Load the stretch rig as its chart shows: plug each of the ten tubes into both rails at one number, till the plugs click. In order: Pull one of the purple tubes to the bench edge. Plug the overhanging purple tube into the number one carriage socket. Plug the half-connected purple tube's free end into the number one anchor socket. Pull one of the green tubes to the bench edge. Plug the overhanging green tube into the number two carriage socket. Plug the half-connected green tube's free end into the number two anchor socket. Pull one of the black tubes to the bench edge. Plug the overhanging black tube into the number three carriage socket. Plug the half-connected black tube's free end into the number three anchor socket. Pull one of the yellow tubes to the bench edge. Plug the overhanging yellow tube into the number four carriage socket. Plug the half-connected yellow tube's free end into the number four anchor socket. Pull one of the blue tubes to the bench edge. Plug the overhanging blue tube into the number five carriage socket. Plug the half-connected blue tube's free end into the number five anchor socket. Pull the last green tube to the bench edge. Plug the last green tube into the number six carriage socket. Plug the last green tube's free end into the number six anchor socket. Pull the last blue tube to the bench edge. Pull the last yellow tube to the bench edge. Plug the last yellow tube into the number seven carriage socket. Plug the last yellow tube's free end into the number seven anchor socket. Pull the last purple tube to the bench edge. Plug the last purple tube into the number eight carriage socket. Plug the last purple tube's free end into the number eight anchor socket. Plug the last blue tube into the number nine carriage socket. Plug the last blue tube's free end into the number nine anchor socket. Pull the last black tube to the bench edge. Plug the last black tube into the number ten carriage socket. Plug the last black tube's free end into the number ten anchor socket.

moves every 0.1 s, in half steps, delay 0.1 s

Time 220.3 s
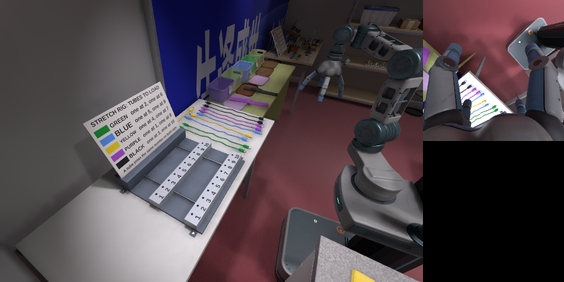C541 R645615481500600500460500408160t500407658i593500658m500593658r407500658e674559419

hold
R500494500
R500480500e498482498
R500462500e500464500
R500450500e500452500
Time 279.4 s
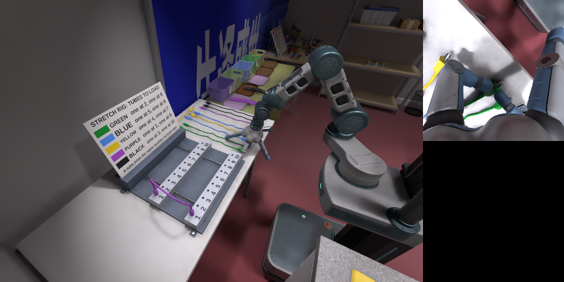C541 R553683443486599508450500414009t500486627i621500641m500515627r379500641e606562428

Ri496500503r507500505
Ri494500505r506500505
Ri494500505r506500504
R500494500
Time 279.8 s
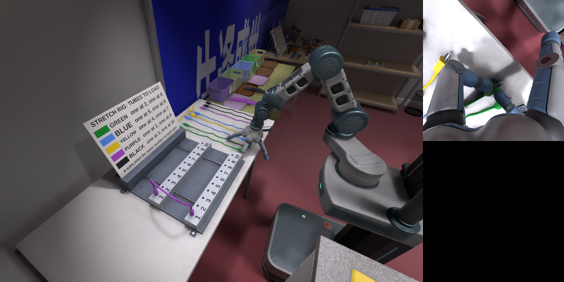C541 R553683443486599508450500414009t500487627i616500645m500514627r385500646e606562428

R500484500i500500499m500497498
R504474498
R510462494
R528466484502500502500i498500502
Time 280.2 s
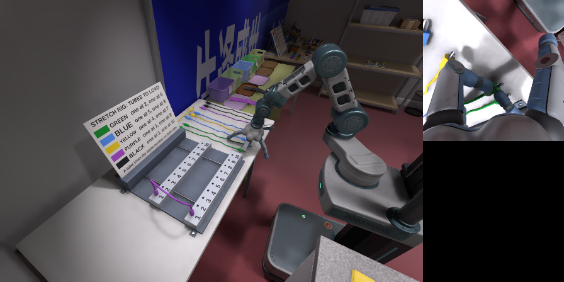C541 R554679443486599508450500414009t500486627i614500646m500514627r389500648e608560427

R550482471504500506500t500502498r501500501
R567500463504500508500t500503498i495500504m500496497r503500502
R575508459504500508500r504500503
R575512459504498506500i498500501m500495496r505500504e556488479
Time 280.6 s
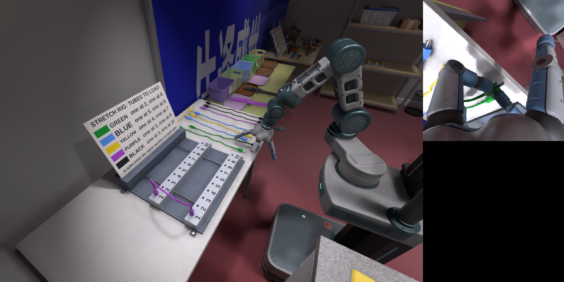C541 R566676435481597511450500414008t500487627i610500649m500514627r391500649e620554423

R569514461504498504500t500503497i497500502m500494495r506500504
R561518465502500504500t500504497i496500503r506500503e542506479
R548522471500500502500i494500503r503500502e532510483
R538520477i497500502r504500502e516508488
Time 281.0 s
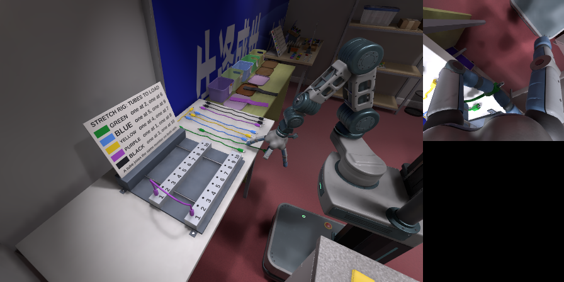C541 R578679429478597513450500413008t500487627i607500651m500514627r397500653e627553419

R524514486r504500502e510508492
R512508492i497500501r502500501e504504496
Ri499500500r502500501
hold
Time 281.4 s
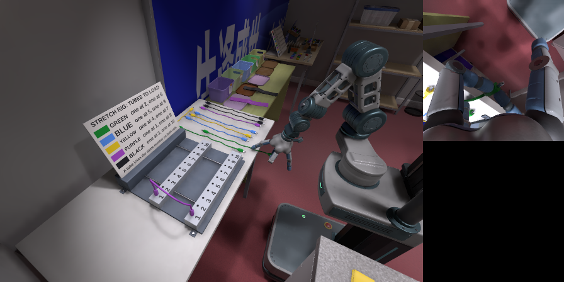C541 R582682426478597513450500413008t500487627i603500653m500514627r399500655e630555417

Ri496500502r502500501
hold
hold
Rt500500498i504500498m500498497r495500497
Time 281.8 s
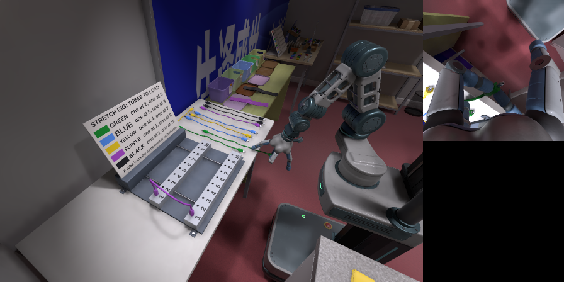C541 R582682426478597512450500413008t500487627i600500655m500514627r400500655e630555417

Rt500493499i515500491m500506499r486500491
Rt500488501i520500487m500511501r481500487
Rt500489501i517500487m500511501r483500488
Rt500494501m500507501r489500492
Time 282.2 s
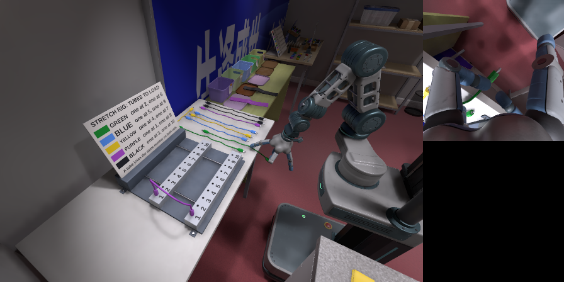C541 R582682426478597512450500413024t500478627i615500646m500521627r386500646e630555417

Ri506500494r493500494
hold
hold
hold
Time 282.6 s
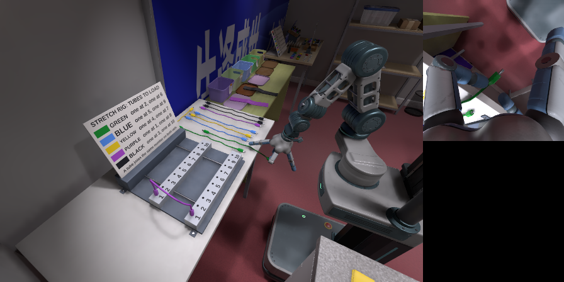C541 R582682426478597512450500413032t500475627i623500639m500525627r376500639e630555417

hold
R500492500
R498484502500500498500
R494470504494500490500
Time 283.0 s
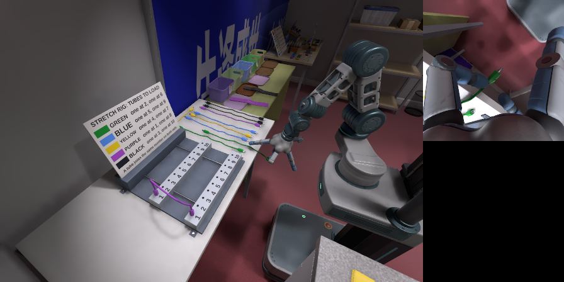C541 R582681426478597512450500413032t500475627i624500639m500525627r376500638e630554417

R488458506490500482500
R486460508490500480500
R490470506492500484500
R494484502
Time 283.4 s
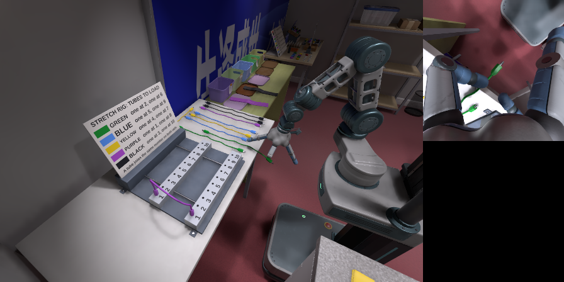C541 R580673427489599506450500413032t500475627i624500638m500526627r376500638e633552420

R498494500498500496500
hold
R500500500500500500500
hold
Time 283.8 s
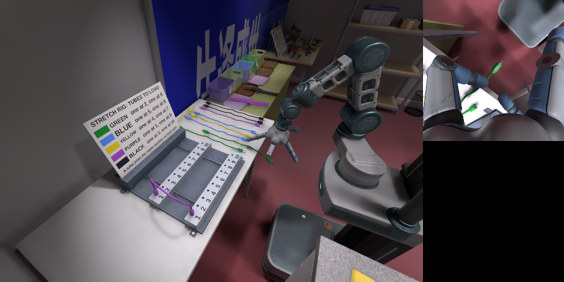C541 R580672427492600505450500413032t500475627i624500638m500526627r376500638e632552421

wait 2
Rm500500501
Rt500493510i496500503m500507510r504500503
Rt500475525i487500510m500527526r513500510
Rt500453530i477500516m500552530r523500516
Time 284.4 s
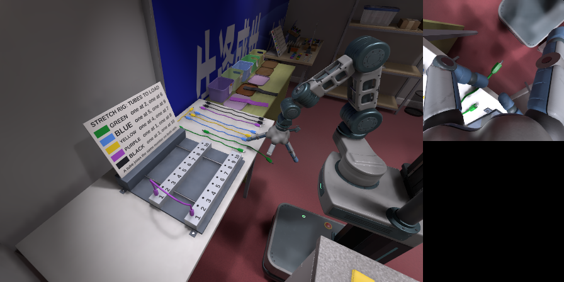C541 R580672427491599505450500413035t500473630i623500639m500527630r377500639e633552421

Rt500442518i475500515m500559519r525500515
Ri481500510r519500510
Rm500522498
Rt500494499
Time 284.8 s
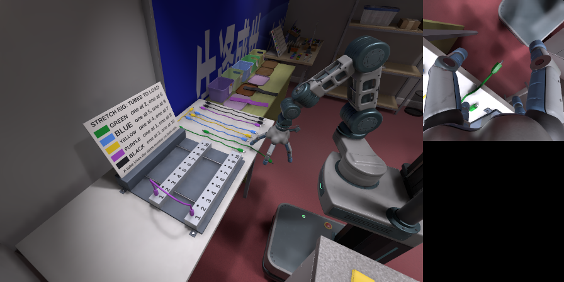C541 R580672427491599505450500413160t500410658i596500656m500589659r404500656e633552421

hold
Rt500505500i493500501m500494500r507500501
R498500502498506498500t500512500i487500501m500488500r513500501
R496500502496512496500i488500500m500488500r512500500
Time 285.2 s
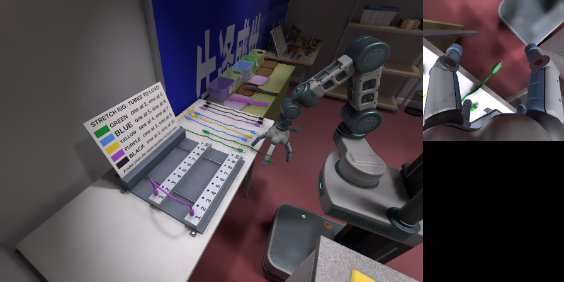C541 R580672427492600505449500414155t500413658i588500658m500587658r412500658e632552421

R494500502496516494500t500510499i490500499m500489499r511500499
R494498502496516494500t500510499i490500499m500489499r510500499
R496498502496516494500t500511500i489500500m500489500r511500500
R494500504496514494500t500512500i488500500m500488500r512500500
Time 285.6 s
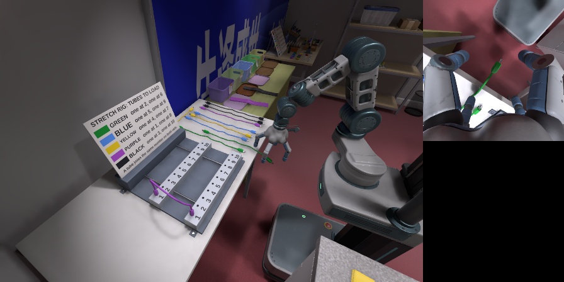C541 R579672428496600503441499419130t500425657i576500657m500574657r424500657e630553422

R496500504496514492500t500512500i488500500m500487500r512500500
R496500502496516492500t500511500i488500500m500488500r512500500
R496498502496516494500t500512500i488500500m500488500r512500500e492508506
R496500502496514494500t500512500i488500500m500488500r512500500
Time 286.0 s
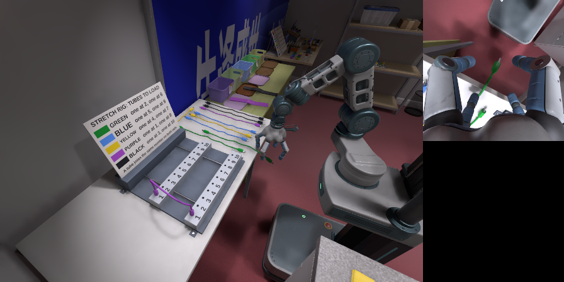C541 R579672428501600500432501427101t500440658i562500658m500560657r438500657e627554423

R496500504496514494500t500512500i488500500m500488500r512500500
R494500502496516494500t500512500i488500500m500488500r512500500
R494500502498516492500t500512500i488500500m500488500r512500500
R494498502498516492500t500513500i488500500m500488500r512500500
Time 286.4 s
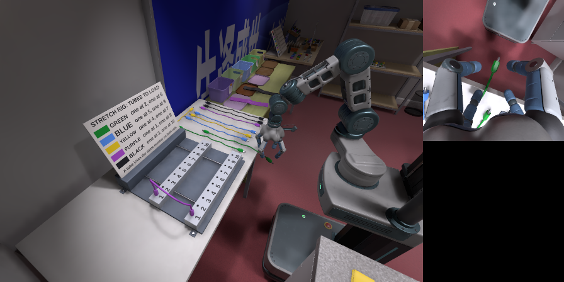C541 R578672429505600497424502435072t500455658i548500658m500546658r452500658e625555424

R496498502498514492500t500513500i487500500m500488500r512500500
R496500504498514494500t500512500i487500500m500488500r512500500
R494500502498516494500t500506500i488500500m500489500r512500500
R496500502498516492500t500504500i494500500m500495500r505500500
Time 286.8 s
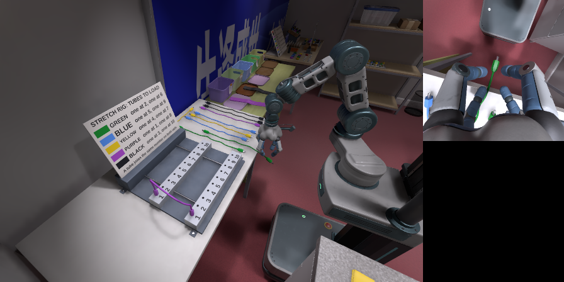C541 R577671429510599494417505444040t500472658i531500658m500530658r468500658e621557425

R496500502498514492500i495500500m500496500r505500500
R496500502498514492500t500505498i495500498m500495498r505500498
R494500502498516492500t500501500i499500500m500499500r501500500
R494500502498516492500i499500500r501500500
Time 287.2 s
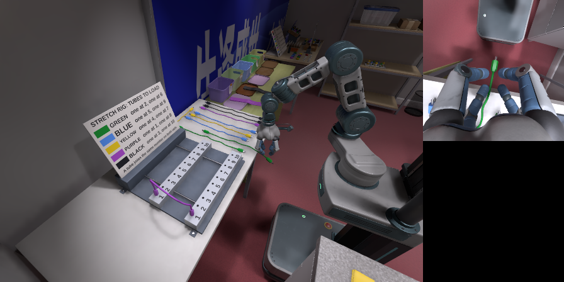C541 R576671430516598491412510454031t500475657i526500657m500525657r474500657e618558427

R496500504500514492500i501500501m500501501
R496498504500514492500
R496498502500516492500
R496500502500516492500
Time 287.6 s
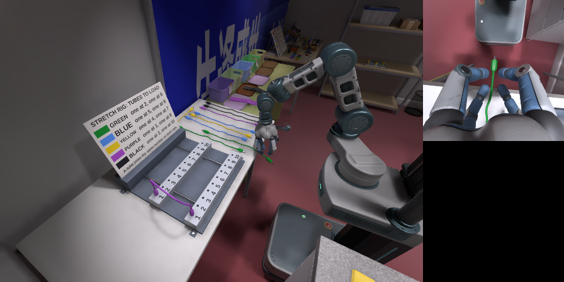C541 R575671430520597489408515464034t500474658i527500658m500527658r473500657e614559428

R496500502500514492500
R496500502500512492500
R496500502500508496500
hold
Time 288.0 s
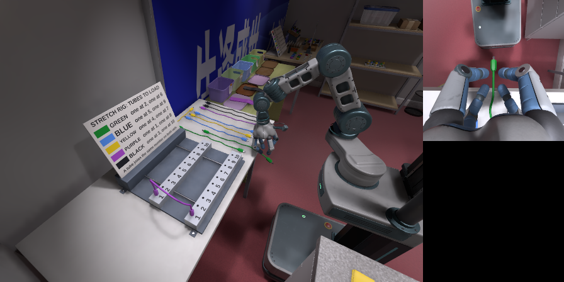C541 R574671431524596487406519472034t500474658i527500658m500527658r474500657e612560429

hold
hold
hold
R506518498e500510502
R512536496
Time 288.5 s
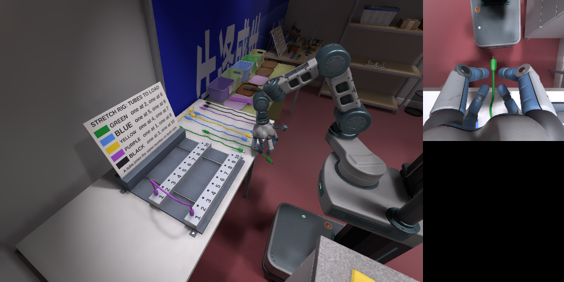C541 R574671431524596487406519472034t500474658i527500658m500527658r474500657e612560429

R512542494
R508536494
R508532496
R510530496
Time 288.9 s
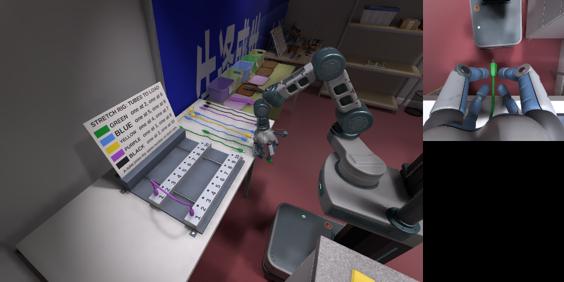C541 R577679429524596487406520472034t500474658i527500658m500527658r474500657e609563429

R506520498
hold
hold
hold
hold
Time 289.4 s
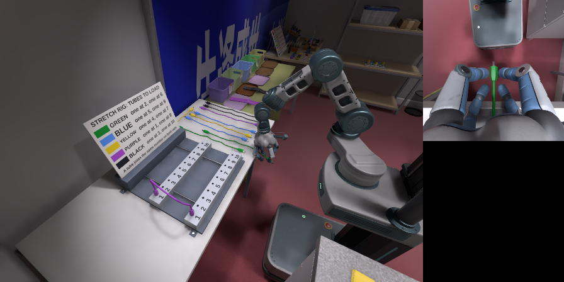C541 R578683429524596487406519472034t500474658i527500658m500527658r474500657e608565430

hold
R500498498
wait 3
Rt500506500i494500500m500494500r505500500
hold
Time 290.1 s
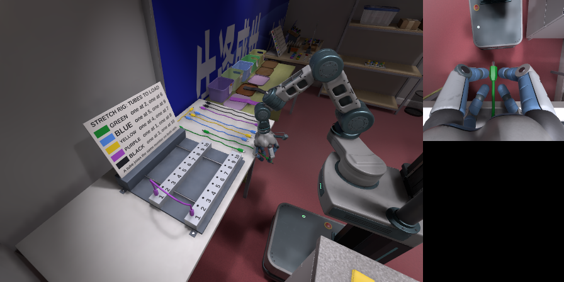C541 R578683429524596487406519472031t500475658i526500658m500526658r474500657e608565430

Rt500506500i494500500m500494500r505500500
Rt500506500i494500500m500494500r505500500
Rt500506500i494500500m500494500r505500500
Rt500506500i494500500m500494500r505500500
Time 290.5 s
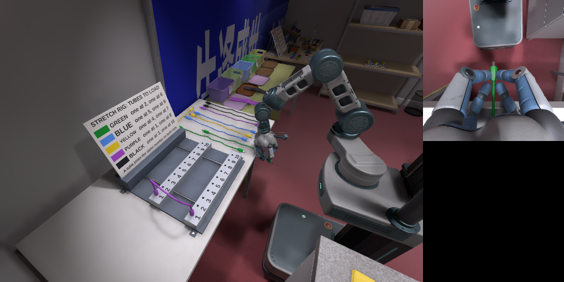C541 R578683429524596487406519472015t500483658i518500658m500518658r481500657e608565430

Rt500506499i494500499m500494499r505500500
Rt500506499i494500499m500494499r505500500
Rt500500499i494500499m500494499r505500500
Rt500499500i500500499m500493499r506500500
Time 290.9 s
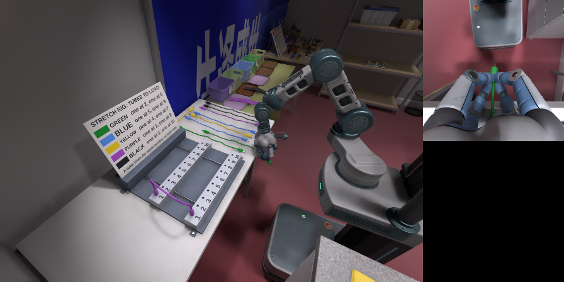C541 R578683429524596487406519472007t500489657i513500658m500515659r484500658e608565430

Ri501500500m500492499r507500499
Rm500491498r502500499
Rm500492498
Rt500507496i489500494m500483491r516500492
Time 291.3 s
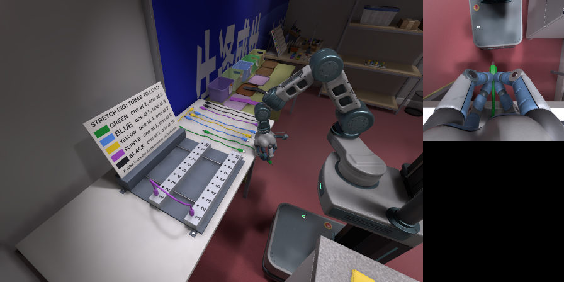C541 R578683429524596487406519472007t500487658i513500658m500513660r484500659e608565430

Rt500505500i495500500m500494497r509500498
Rt500502500m500494497r504500498
Rt500498501i496500501
Ri493500499
